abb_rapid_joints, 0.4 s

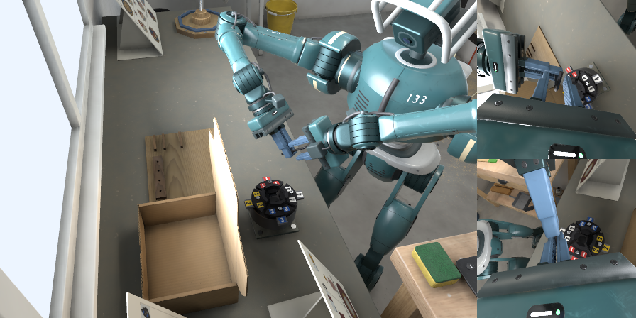R joints 113 64 -102 120 -48 56 -43, 378 -117 200, 0 71 -70, 100 0 0, 5. L joints 140 15 -127 109 -5 27 35, 378 -94 222, -1 -70 -71, 0 71 -70, 28. Torso joints 317. Base. Camera 985 250 878, -52 -47 -71, -68 74 2
T_ROB_R: MoveAbsJ [113.5,64.2,-102.4,120.3,-47.8,56.5,-42.8], vmax, fine, tool0;
T_ROB_R: g_MoveTo 4.7;
T_ROB_L: MoveAbsJ [139.6,15.5,-127.1,109.0,-5.4,26.8,34.9], vmax, fine, tool0;
T_ROB_L: g_MoveTo 28.1;
Set_torso [316.9];
Set_base [0.0,0.0,0.0];

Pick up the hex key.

T_ROB_R: g_MoveTo 0.0;
T_ROB_L: MoveAbsJ [139.6,15.5,-127.1,109.3,-5.6,26.2,34.7], vmax, fine, tool0;
T_ROB_L: g_MoveTo 1.6;
